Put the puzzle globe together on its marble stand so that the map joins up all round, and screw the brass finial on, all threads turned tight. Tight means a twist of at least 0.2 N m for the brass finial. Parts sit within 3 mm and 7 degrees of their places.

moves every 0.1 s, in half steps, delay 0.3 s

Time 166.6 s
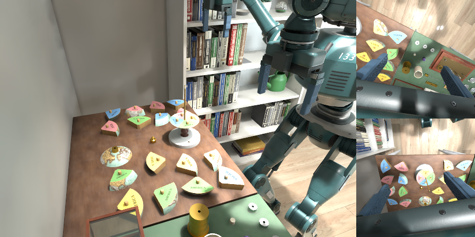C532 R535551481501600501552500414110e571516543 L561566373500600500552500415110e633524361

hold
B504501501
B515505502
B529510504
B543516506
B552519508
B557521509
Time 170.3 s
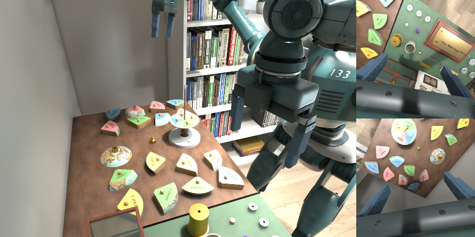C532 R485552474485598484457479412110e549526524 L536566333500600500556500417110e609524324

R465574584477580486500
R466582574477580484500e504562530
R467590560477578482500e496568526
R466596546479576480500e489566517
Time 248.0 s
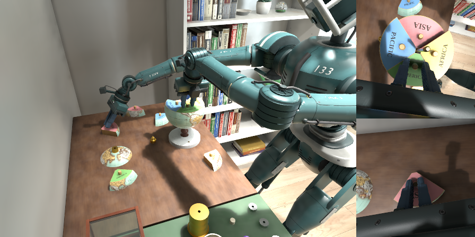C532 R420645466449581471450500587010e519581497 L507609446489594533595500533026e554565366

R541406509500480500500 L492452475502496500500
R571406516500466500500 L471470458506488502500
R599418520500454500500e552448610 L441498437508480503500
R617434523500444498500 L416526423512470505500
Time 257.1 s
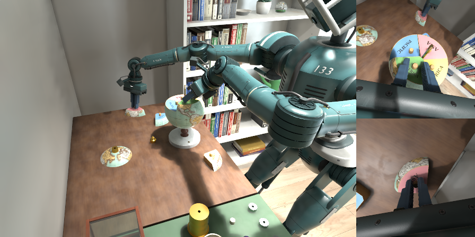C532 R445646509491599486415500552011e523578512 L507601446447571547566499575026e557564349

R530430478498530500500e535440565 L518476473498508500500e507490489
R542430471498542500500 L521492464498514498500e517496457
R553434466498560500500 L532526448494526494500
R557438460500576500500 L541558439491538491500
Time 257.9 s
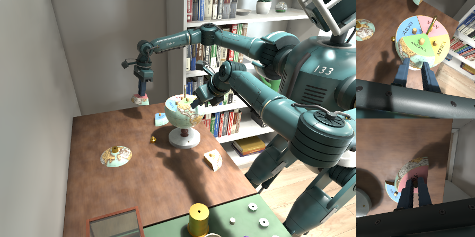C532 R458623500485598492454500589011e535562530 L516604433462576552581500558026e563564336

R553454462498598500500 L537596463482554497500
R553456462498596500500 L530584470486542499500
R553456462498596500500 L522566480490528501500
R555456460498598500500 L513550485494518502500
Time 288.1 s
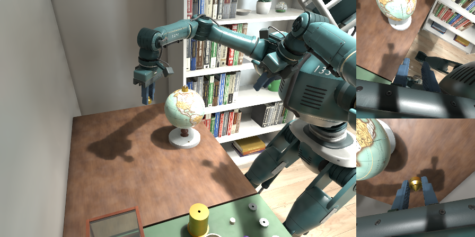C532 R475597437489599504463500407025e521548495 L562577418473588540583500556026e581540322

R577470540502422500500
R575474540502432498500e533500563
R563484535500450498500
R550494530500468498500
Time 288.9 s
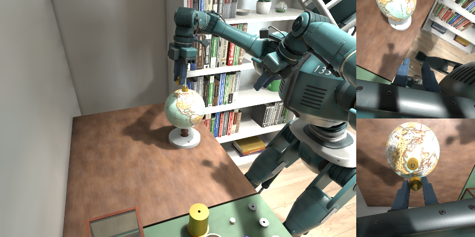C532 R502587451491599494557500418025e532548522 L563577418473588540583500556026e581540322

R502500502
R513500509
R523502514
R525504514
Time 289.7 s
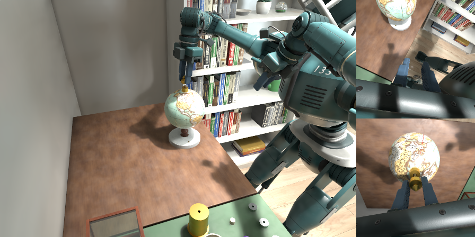C532 R507587454491599494558500419025e535549526 L563577418473588540583500556026e581540322

R496506498
R496506498
R496508498
R498510500
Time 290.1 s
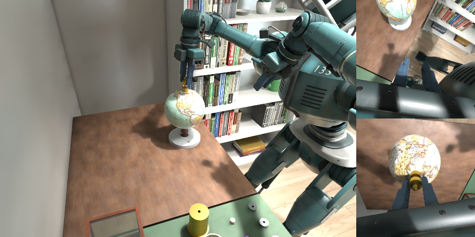C532 R507589454491599494558500419025e535550527 L562577418473588540583500557026e581540322

R500514500
R500514500500498500500
hold
hold
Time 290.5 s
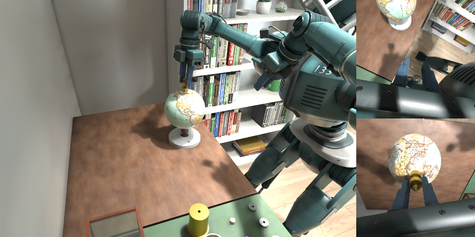C532 R507590454491599494558500419025e535550527 L563577418473588540583500556026e581540322

R500502500500550500500
R500502500500600500500e497480488
R500502500500624500500
R500502500498624500500
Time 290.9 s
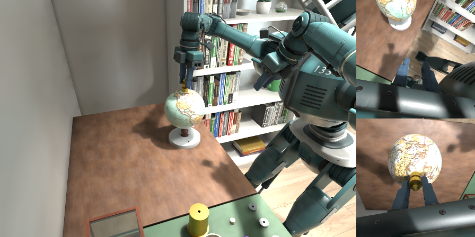C532 R507591454491599494556500417025e535551527 L563577418473588540583500557026e581540322

R500502500498624500500e496478480
R500502500498624500500
R500502500498624500500
R500502500498626500500e495482482
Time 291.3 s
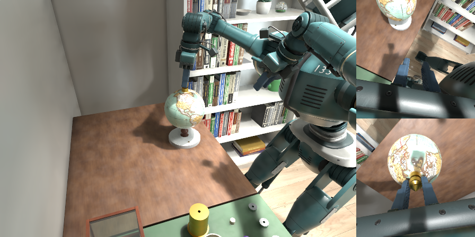C532 R507591455489599503473500404025e534547524 L562577418473588540582500557026e581539322

R502502498498626500500
R502502498498626500500
R502502498498626500500e502488494
R502502498498624502500
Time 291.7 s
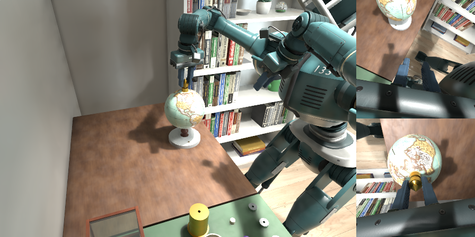C532 R507591455496599511408501461025e533543520 L562577418473588540582500557026e581540322

R502502498498624500500
R502504498498626500500e508490505
R502504498498626500500
R500502498498624500500
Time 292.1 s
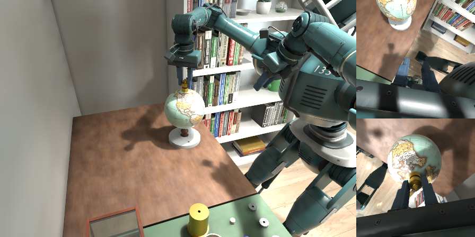C532 R507591455505599510412500547025e533540518 L562577418473588540583500556026e581540322

R500502498498624500500e515490513
R500502498498626500500
R500502498498624500500
R500502498498626500500e521488518
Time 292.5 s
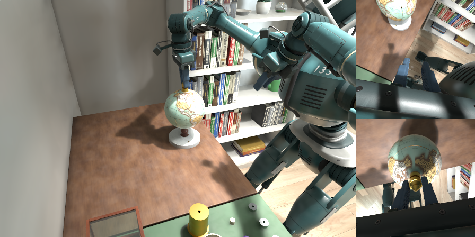C532 R507591454511599502482500598025e535539520 L563577418473588540583500556026e581540322

R500502498498626500500
R498502498498626500500
R498498498498624502500e523480512
R498494500498616502500
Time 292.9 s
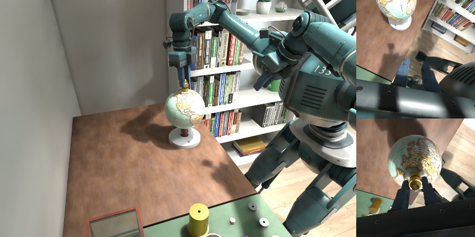C532 R507591454508599493566500575025e538536523 L563577418473588540583500556026e581540322

R498490500498574502500
R498488500498530502500
hold
hold
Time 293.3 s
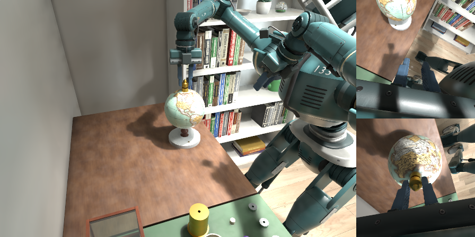C532 R507591454500599490600500501025e543532525 L562577418473588540582500557026e581540322

R500494500
R500498500500500502510
hold
hold
hold
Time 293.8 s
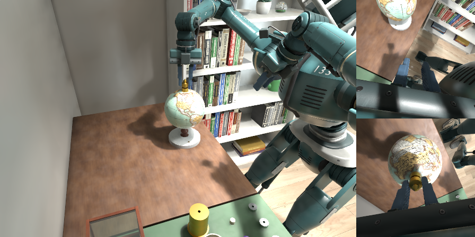C532 R507591454500599489600500495025e544532525 L562577418473588540582500557026e581540322

hold
R500500500
R500502500500492500500
R500502500502454498500
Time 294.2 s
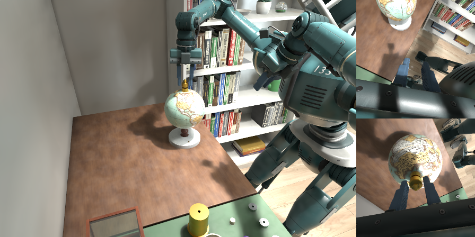C532 R507591454499599489600500495035e544532525 L562577418473588540583500557026e581540322

R500502500504412498500
R500502500504390500500
R502502500504386502500
R502500500504384502500
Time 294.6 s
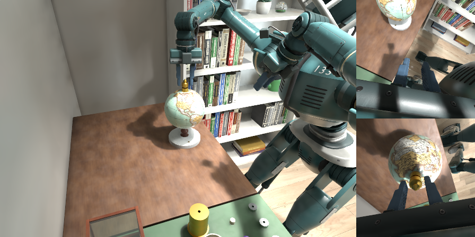C532 R507591454502599490599500517035e543533525 L563577418473588540583500557026e581540322

R500500500502384502500
R500502500502386502500e487508489
R500502502502386502500
R502500500502384504500
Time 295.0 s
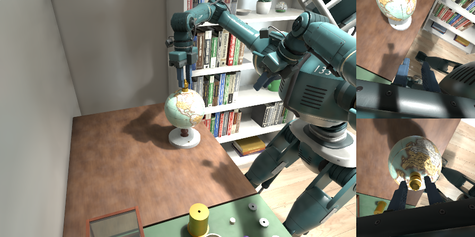C532 R507591454507600496555500584035e538537523 L562577418473588540582500557026e581540322

R500500500500384504500
R500500500500386502500e494510500
R500500500500386502500
R500500500498386502500
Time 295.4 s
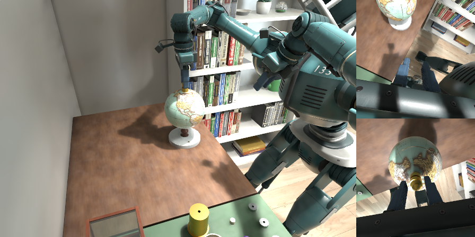C532 R507591454506600502475500597035e536539521 L562577418473588540582500557026e581540322

R500502500498386502500e498512506
R500502500498386502500
R500500500498384500500
R500500500498386500500
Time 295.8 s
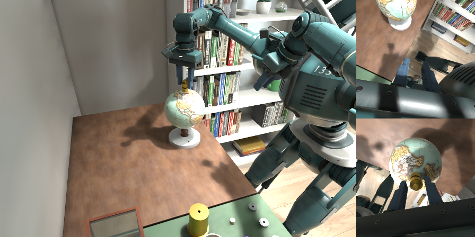C532 R507591454502600503412500548035e534542521 L562577418473588540583500556026e581540322

R500500500498384500500e500512506
R500500500498384498500
R500500500498384498500
R498500500500384498500e496512502
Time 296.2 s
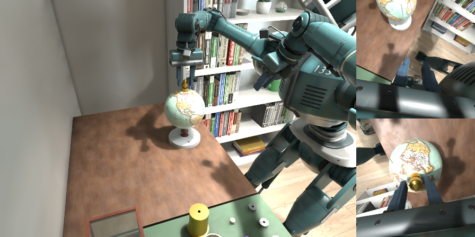C532 R507591454499600502405500468035e534545523 L562577418473588540583500557026e581540322

R500500500500386500500
R500500498502384500500
R500502500502386500500e496510500
R500500500500384500500
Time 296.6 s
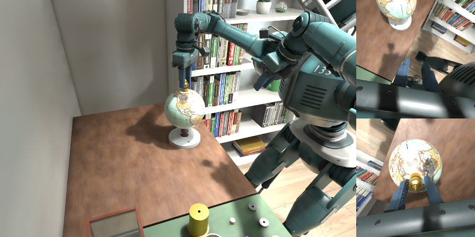C532 R507591454500600500461500408035e533548523 L562577418473588540583500557026e581540322

R500500500500394500465
R500500500500430500500
hold
hold
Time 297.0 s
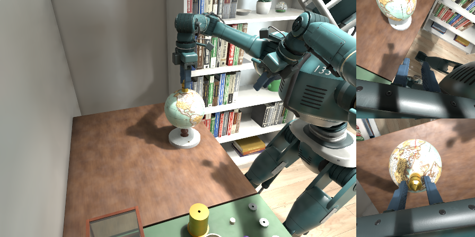C532 R507591454500600500540500408035e532550523 L562577418473588540583500557026e581540322

R500500498500508500500
R500500498500550500500e504488500
R500500498500596500500
R500500498498620500500
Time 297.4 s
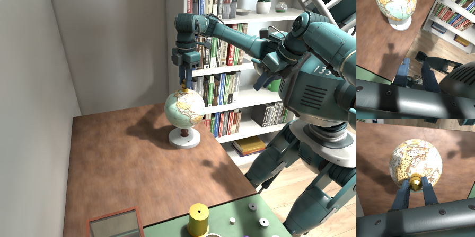C532 R507591454500600500558500419025e532551523 L562577418473588540583500557026e581540322

R500500498498624500500e506488502
R500500500498626500500
R500500498498624500500
R500500498498624500500e506486500
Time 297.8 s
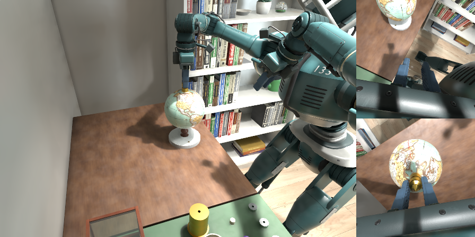C532 R507591454500600500495500400025e533549523 L562577418473588540583500556026e581540322

R500500498498626500500
R500500500498626500500
R500500500498626500500e506486500
R500500500498624502500
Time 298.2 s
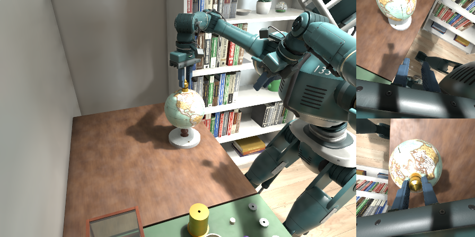C532 R507591454500600501419501441025e533547523 L562577418473588540583500556026e581540322

R500500500500624502500
R500500500498624500500e508484499
R500500500498626500500
R500500500500626500500
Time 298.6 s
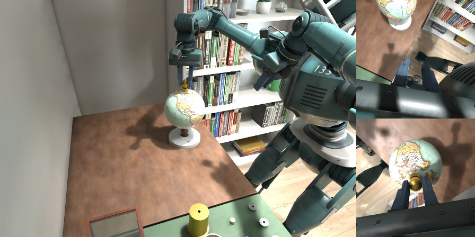C532 R507592454500600500404500527025e535544523 L562577418473588540583500557026e581539322

R500500500500626500500e506482496
R500500498498624500500
R500500498498624500500
R500500498498624500500e508482497
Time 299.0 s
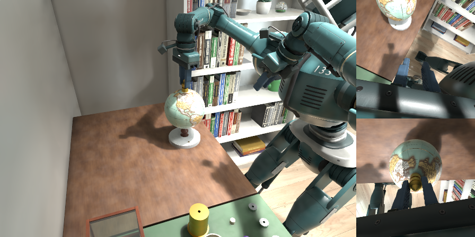C532 R507592454500600500461500592025e536541523 L562577418473588540583500557026e581540322

R500500498498624500500
R500500498498626500500
R500500498498624502500e512478497
R500500498498624502500
